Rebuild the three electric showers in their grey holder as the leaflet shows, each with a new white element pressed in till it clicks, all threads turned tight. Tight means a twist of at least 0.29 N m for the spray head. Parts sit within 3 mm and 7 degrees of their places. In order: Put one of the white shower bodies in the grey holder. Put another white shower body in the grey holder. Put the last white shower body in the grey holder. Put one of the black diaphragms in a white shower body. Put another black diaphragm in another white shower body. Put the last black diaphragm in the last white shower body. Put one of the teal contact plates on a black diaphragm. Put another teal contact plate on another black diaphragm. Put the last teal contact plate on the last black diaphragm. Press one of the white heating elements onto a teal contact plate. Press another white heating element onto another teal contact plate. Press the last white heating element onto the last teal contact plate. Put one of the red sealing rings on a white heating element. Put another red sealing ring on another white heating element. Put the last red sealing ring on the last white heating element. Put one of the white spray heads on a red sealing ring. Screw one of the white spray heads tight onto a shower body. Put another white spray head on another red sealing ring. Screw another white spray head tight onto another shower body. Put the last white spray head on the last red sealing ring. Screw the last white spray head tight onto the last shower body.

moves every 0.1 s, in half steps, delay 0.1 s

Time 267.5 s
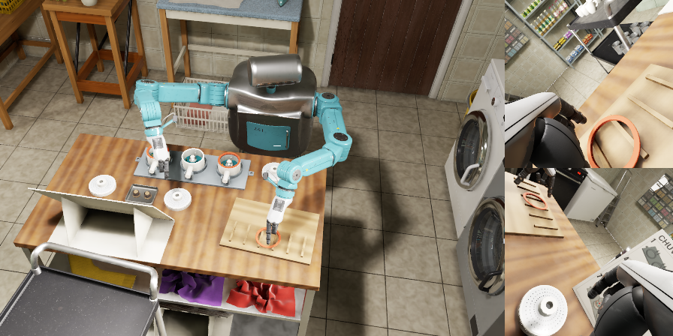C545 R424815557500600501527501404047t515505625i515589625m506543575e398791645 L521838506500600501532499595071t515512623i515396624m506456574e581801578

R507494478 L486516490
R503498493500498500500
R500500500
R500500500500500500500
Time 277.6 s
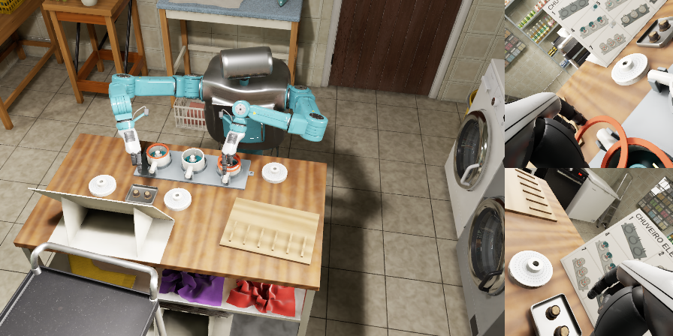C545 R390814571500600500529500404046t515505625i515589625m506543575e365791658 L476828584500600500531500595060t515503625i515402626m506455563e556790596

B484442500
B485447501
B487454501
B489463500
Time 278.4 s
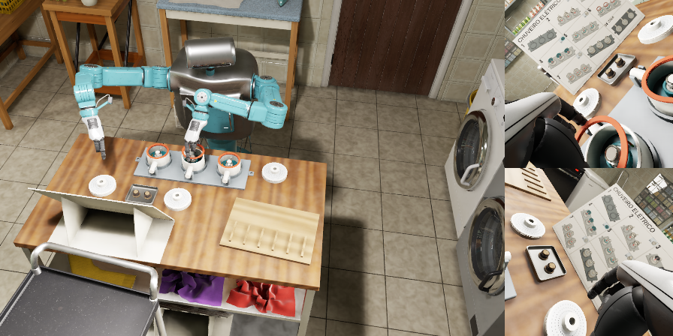C545 R360814584500600500529500404046t515505625i515589625m506543575e335791672 L446828598500600500531500595060t515503625i515402626m506455563e525790610

hold
hold
hold
hold
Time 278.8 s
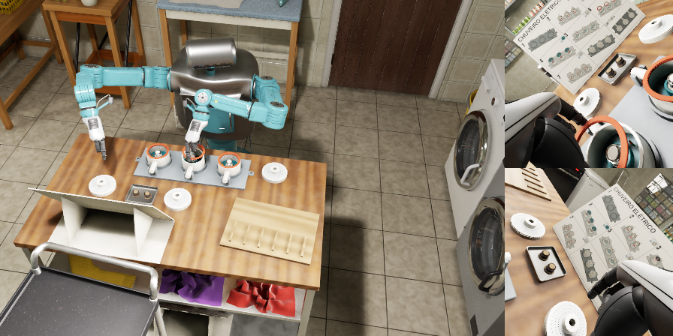C545 R361814584500600500529500404046t515505625i515589625m506543575e335791671 L446828598500600500531500595060t515503625i515402626m506455563e526790610

L495504503
L491506504
L492510503
L496512501
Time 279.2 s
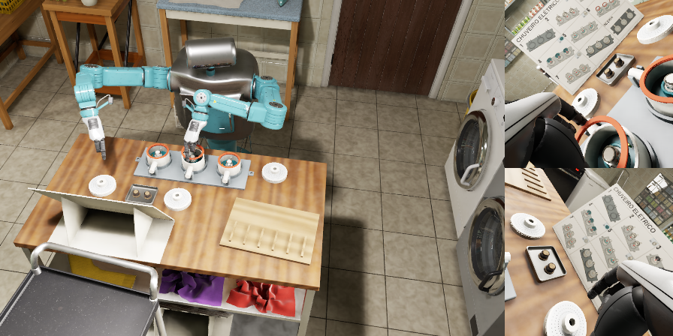C545 R361814584500600500529500404046t515505625i515589625m506543575e335791672 L445829598500600500531500595060t515503625i515402626m506455563e525791610

L498510501
hold
hold
hold
L502510499
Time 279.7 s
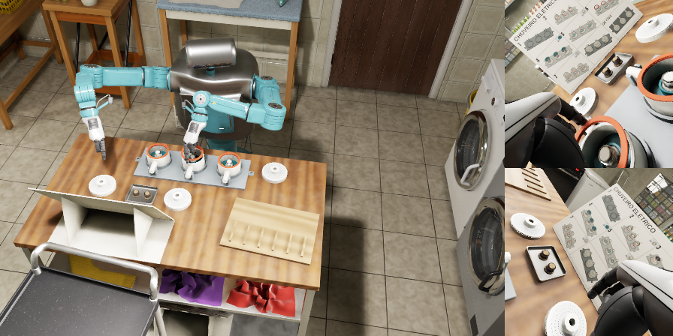C545 R361814584500600500529500404046t515505625i515589625m506543575e335791672 L445830599500600500531500595060t515503625i515402626m506455563e524791610

L502520499
L502522499
L500518500
hold
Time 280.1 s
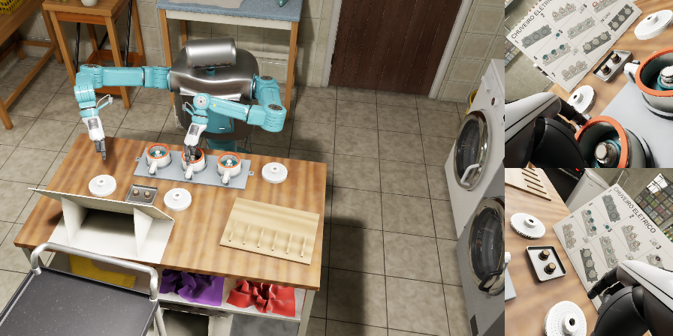C545 R361814584500600500529500404046t515505625i515589625m506543575e335791672 L445834598500600500531500595060t515503625i515402626m506455563e525794609

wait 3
Lt500491502i500509502
L500498500t500497501i500503501
Lt500501500i500499500
L500498500t500501500i500499500
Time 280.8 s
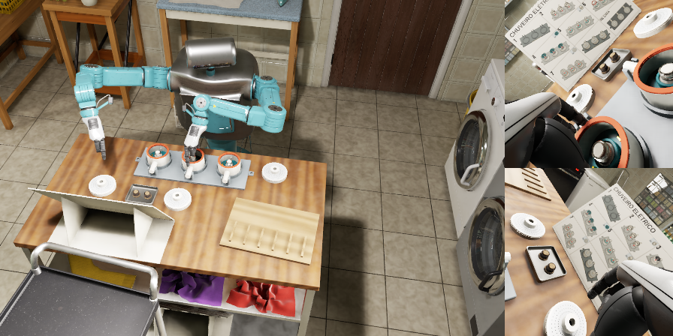C545 R361814584500600500529500404046t515505625i515589625m506543575e335791672 L445834599500600500531500595061t515504625i515402626m506455563e525794609

Lt500502500i500499500
Lt500502500i500498499
Lt500506499i500495499m500500502
L500498500m500501506
